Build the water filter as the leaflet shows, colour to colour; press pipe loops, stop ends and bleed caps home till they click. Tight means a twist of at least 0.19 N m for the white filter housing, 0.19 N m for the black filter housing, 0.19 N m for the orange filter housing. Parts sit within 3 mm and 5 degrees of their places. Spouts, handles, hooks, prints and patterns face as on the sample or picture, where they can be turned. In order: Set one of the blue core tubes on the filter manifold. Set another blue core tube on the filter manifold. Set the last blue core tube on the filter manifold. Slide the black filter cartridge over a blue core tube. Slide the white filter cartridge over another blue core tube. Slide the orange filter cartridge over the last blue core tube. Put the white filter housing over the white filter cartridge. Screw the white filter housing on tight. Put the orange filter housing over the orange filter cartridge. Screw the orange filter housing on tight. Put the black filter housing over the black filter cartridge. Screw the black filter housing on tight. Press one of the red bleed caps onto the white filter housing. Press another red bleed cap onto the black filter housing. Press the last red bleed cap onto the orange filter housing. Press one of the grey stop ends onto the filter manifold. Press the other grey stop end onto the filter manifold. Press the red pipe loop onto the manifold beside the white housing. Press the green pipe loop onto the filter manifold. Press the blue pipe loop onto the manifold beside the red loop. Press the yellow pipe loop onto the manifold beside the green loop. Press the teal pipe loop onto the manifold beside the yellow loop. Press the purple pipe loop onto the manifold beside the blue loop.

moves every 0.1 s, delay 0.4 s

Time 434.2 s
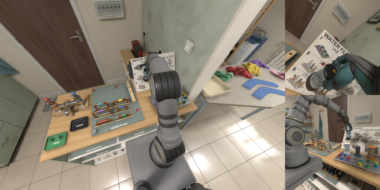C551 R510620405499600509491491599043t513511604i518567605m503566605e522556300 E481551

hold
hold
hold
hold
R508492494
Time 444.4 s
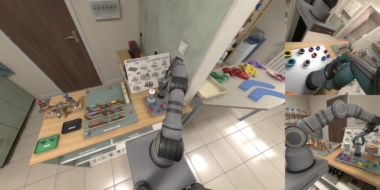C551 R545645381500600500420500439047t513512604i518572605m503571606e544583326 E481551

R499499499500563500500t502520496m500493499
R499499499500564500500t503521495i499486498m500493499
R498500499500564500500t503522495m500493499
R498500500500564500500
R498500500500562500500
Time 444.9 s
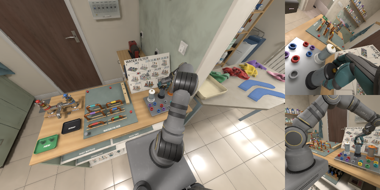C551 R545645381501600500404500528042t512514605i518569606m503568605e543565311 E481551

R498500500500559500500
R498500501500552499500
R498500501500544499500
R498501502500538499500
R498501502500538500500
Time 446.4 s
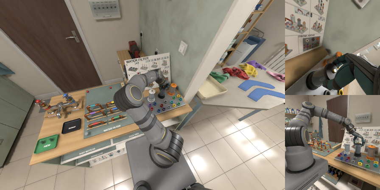C551 R545645381498600500596502528042t510513604i517568605m503567605e488577303 E481551

R502500502498562500500
R502500501498559500500
R502500501498551500500t507522495
R502500500498543501500e550502519
R502500500499529501500e539493510
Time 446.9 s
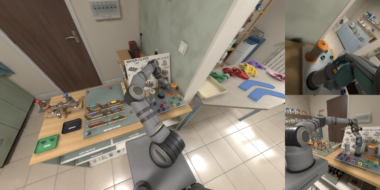C551 R545645381500600501574501433042t509514604i517569605m502568605e498594322 E481551

R502499500500515500500
hold
hold
R501500500500500500500
hold
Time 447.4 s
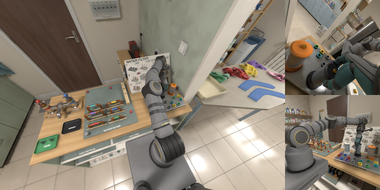C551 R545645381499600501523501403042t510514604i517569605m502568605e515596330 E481551

hold
hold
hold
R502499500499498500500t503512498i500492499m501496499
Rt500501500i500499500m500499500
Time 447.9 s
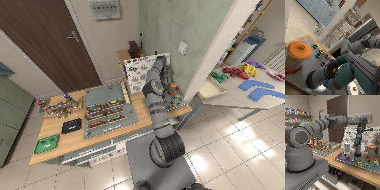C551 R545645381500600502521502402042t511514604i517569605m502568605e517594330 E481551

R503499500499497500500t500499500i500501500m500501500
R502499500499495500500t500499500i500501500m500502500
R502500500499486500500t501498500i500502500m500502500
R500500500499476500500t501498500i500503500m500503500
R499500500499462500500t501490500i500508500m501508500
R498499500500451499500t501491500i500506500
R499499500500442499500t501493500i500502500m501503500
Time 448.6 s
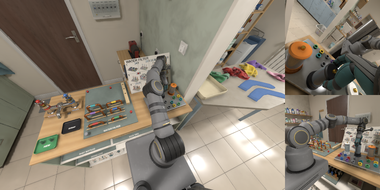C551 R545645381499600501524501403046t511512604i517571605m502570605e516594330 E481551

R499499499500438499500t501498500i500498500
R500500499499436499500m500498500
R499500499500435499500
R499500499500435499500
R499500499500435500500
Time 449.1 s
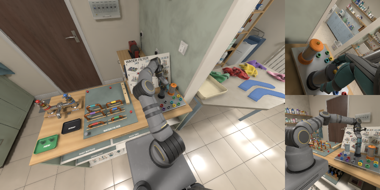C551 R545645381499600501575501434062t512503605i517578605m503578606e503587322 E481551

R500500499500436500500
R500500499500437500500
R500500500501445500500
R500500500501455500500
R501499501501462500500e549484491
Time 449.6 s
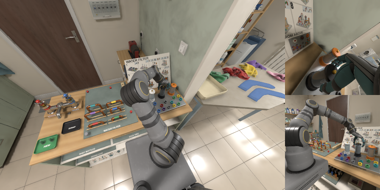C551 R545645381500600499596501529060t512503605i517576605m503576606e498568302 E481551

R501499500500465500500
R501498500500468500500e541494495
R501498500500470500500
R500499501500471500500
R501499501500469500500
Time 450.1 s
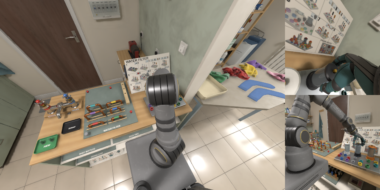C551 R544646380500600499537501593060t512503605i517576605m503576606e524553293 E481551

R500500501500460501500
R500499500500450501500
R501499501500442501500
R501499501500438501500
R501501501500436501500
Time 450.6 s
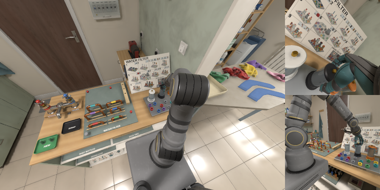C551 R545645380501600499495501600060t513503605i517576605m503576606e536552292 E481551

R502501500500435501500
R502501500500435500500
R502501500500436500500
R500501500500439500500
R500500500499443500500
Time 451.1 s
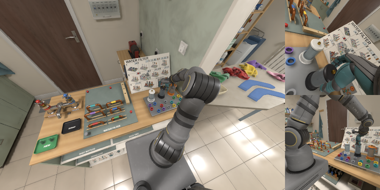C551 R544645381500600500414500550060t513503605i517576605m503576606e552563305 E481551

R500499500499450499500
R500499501500459499500
R500500501500474500500
hold
hold
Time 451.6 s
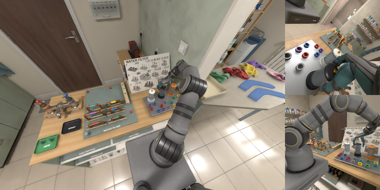C551 R545645380500600501407500464060t513503605i517576605m503576606e555577318 E481551

hold
Rt500504500i500496500m500496500
R500499500500501500500i500495500m500495500
R500499500500502500500t500504500i500495500m500495500
Rt500504500i500495500m500495500
